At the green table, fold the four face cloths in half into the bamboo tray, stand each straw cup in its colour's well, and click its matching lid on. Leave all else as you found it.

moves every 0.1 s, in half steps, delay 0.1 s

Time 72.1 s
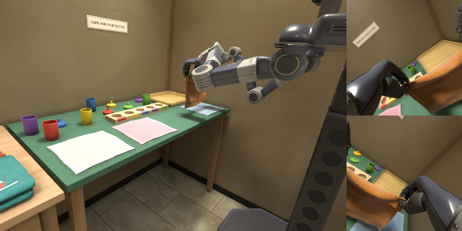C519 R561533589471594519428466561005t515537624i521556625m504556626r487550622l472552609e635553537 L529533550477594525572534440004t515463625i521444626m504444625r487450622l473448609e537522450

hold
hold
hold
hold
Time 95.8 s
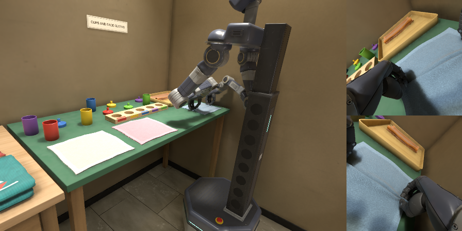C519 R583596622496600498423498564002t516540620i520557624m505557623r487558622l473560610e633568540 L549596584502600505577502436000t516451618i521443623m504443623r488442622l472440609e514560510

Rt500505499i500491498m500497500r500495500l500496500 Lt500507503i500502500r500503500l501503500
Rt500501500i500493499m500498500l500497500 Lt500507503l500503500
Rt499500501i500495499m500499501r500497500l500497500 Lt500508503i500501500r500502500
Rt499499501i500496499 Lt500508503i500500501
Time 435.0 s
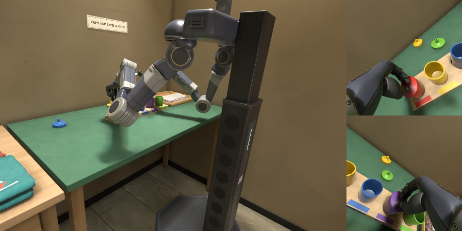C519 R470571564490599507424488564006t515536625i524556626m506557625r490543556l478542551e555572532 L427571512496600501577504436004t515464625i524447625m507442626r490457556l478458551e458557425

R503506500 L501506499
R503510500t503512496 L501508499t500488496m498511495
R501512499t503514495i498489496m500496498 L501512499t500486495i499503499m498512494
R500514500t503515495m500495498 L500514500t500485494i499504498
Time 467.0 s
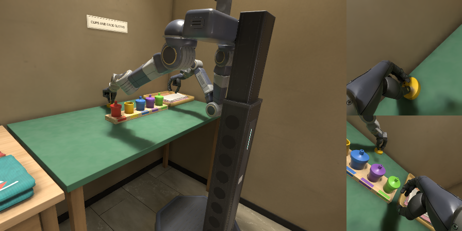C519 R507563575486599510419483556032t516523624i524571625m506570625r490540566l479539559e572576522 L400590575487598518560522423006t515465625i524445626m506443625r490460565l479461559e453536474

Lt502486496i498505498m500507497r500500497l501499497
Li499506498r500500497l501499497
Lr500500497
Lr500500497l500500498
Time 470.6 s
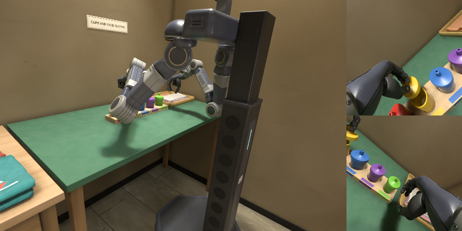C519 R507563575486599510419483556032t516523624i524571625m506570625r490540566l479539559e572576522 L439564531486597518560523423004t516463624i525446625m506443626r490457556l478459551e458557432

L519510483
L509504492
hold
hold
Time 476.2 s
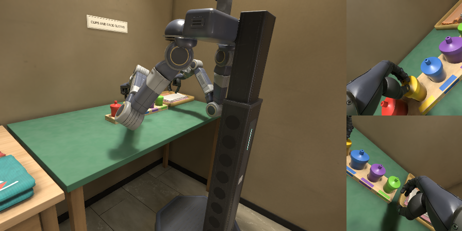C519 R507563575486599510419483556032t516523624i524571625m506570625r490540566l479539559e572576522 L441572529485598515560522423006t516463624i525444626m506440626r490457556l478459551e464561429

Lt500503500i500496500m500496500
L501502499t500509500i500490499m500492499r500501502l500501501
Lt499516500i499485499m500490499r500500504l501503503
Lt499518501i499489500r500501504l500502505
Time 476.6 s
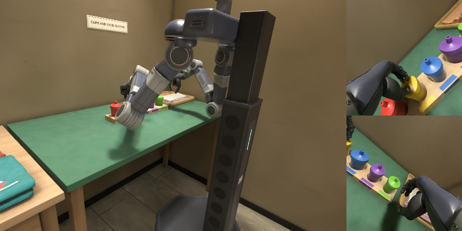C519 R507563575486599510419483556032t516523624i524571625m506570625r490540566l479539559e572576522 L441572529485598515560522423020t516468623i525434625m506432625r490457558l478460552e464561429

Lt499518501i499495500r500503504
Lt499515501r500503504l500500502
Lt499512501r500501505l501500502
hold
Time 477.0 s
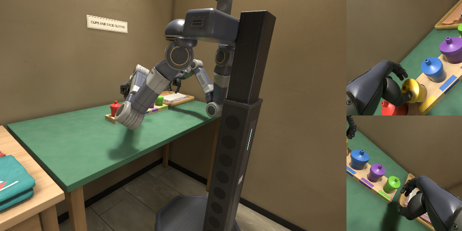C519 R507563575486599510419483556032t516523624i524571625m506570625r490540566l479539559e572576522 L441572528485598515560521423040t515483623i524429625m506428625r490460563l478461556e463561429

Lt500505501r500500502l501500502
Lt500503501r500500501l500500502
Lt500502502
Lt500500502
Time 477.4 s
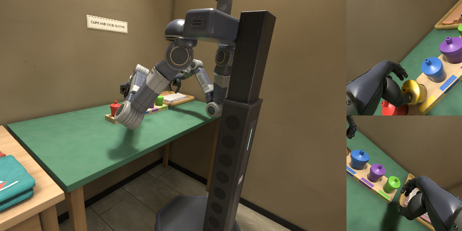C519 R507563575486599510419483556032t516523624i524571625m506570625r490540566l479539559e572576522 L441572528485598515560521423041t514484624i524429625m506428625r490460566l479461558e463561429

Lt501499501l500500501
Lt501504500i500495500m500496500
L500496500t501515500i500487500m500487500
L500476500t501517499
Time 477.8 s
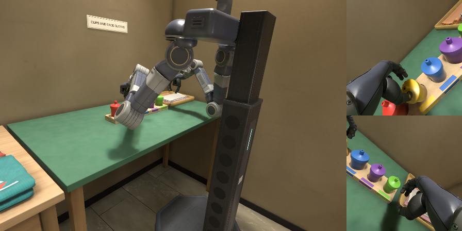C519 R507563575486599510419483556032t516523624i524571625m506570625r490540566l479539559e572576522 L441571528485598515560521423042t515483625i524426625m506426625r490460566l478461559e463561429

L501460499503500500500t500509499
L504454496501500499500t500498500
L507458478500496497500t499495500e479484500
L507466451499494496500
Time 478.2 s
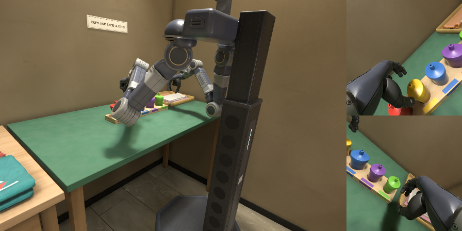C519 R507563575486599510419483556032t516523624i524571625m506570625r490540566l479539559e572576522 L442563528486598515560521423063t515494624i524416625m506415625r490460566l478461560e460558431

L507480435499492496500t500498500
L503492431499492499500t500499500
L500500433499492499500
L495502435499494499500
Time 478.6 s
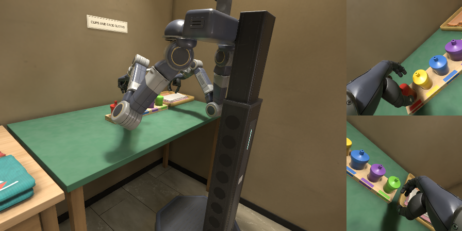C519 R507563575486599510419483556032t516523624i524571625m506570625r490540566l479539559e572576522 L442560514487598514565519427061t515491624i524416625m506415625r490460566l478461560e462560425

L492504437499494499500e536512457
L491504441499494499500e535510461
L492504449e537510470
L491506457497498500500
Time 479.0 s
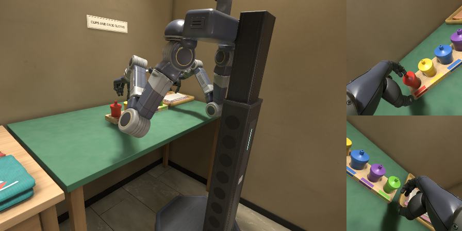C519 R507563575486599510419483556032t516523624i524571625m506570625r490540566l479539559e572576523 L440561501488598513569518430060t515491624i524416625m506415625r490460566l478461560e471563415

L494504473
L498500489500498500500
hold
hold
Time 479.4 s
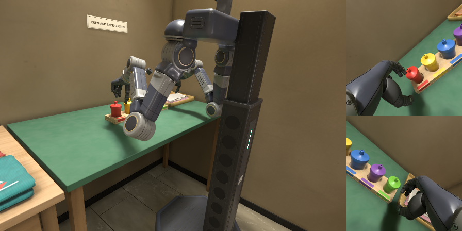C519 R507563575486599510419483556032t516523624i524571625m506570625r490540566l479539559e572576523 L439562496488598512570518431060t515491624i524416625m506415625r490460566l478461560e476565412

R507498499500500503500t499497500i500503500m500503500 L505498493501500501500t500501500i500498500m500499500
R513496496501502504500t499488500i500511500m500512500 L509496486503500503500t500507500i500492500m500493500
R517492495503502503500t500481500i500519500m500520500 L511494482504498504500
R520490495504502504500t500482500i500517500m500517500 L512492481504498504500
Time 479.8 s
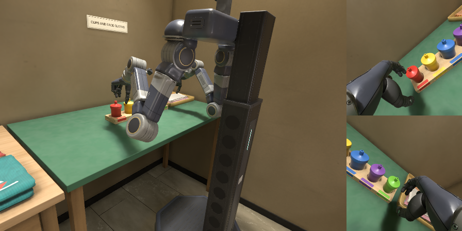C519 R508563575484598511420481557047t515516624i524578625m506578625r490540566l479539559e573576521 L440561494486598514570519431069t515495624i524411625m506411625r490460566l478461560e479566411

R523492496504502504500t500489500m500510500 L514494480504498504500
R523492496504502504500 L514492477504498504500
R523492496503502503500 L514492474504498504500
R522492494504502504500 L514492477505498506500
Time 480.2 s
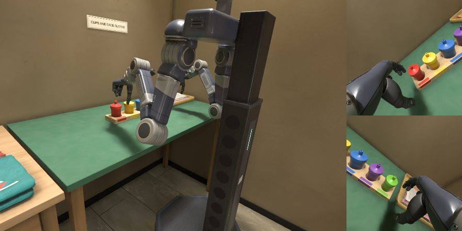C519 R513560574481597514421477557075t515502624i524592625m506592625r490540566l479539559e575576516 L443559489482597517570525433074t515498624i524408625m506408625r490460566l478461560e491569409

R522494494 L514492480505498506500e537498475
R520492495501502504500 L512492481504500504500e521488463
R517494495501502504500 L511494482504500504500e510478454
R514496495503500503500 L509496486503498503500e500476455
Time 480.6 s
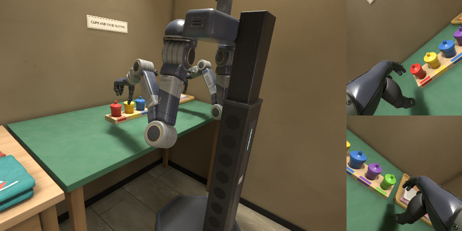C519 R517559573478596516423473558075t515501624i524592625m506592625r490540566l479539559e578576512 L445558485478595521569530435074t515498624i524408625m506408625r490460566l478461560e497567402

R509498498 L506498492e496484471
Le498494491
L501500499
hold
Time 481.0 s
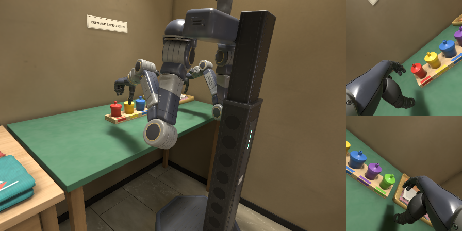C519 R518559573478596517423472558075t515501624i524592625m506592625r490540566l479539559e578575510 L445557484477595521570531435074t515498624i524408625m506408625r490460566l478461560e497565398

R501498499
hold
hold
hold
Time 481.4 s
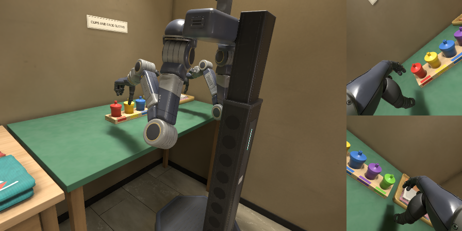C519 R518559573478596517423472558075t515501624i524592625m506592625r490540566l479539559e578576511 L445558484477595521570531435074t515498624i524408625m506408625r490460566l478461560e497565398

hold
hold
hold
hold
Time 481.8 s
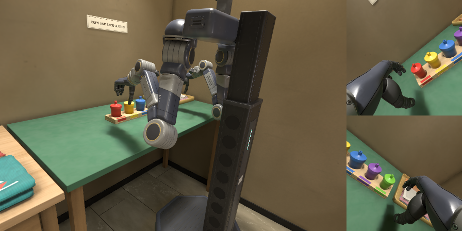C519 R518559573478596517423472558075t515501624i524592625m506592625r490540566l479539559e578576511 L445558484477595521570531435074t515498624i524408625m506408625r490460566l478461560e496565398

done
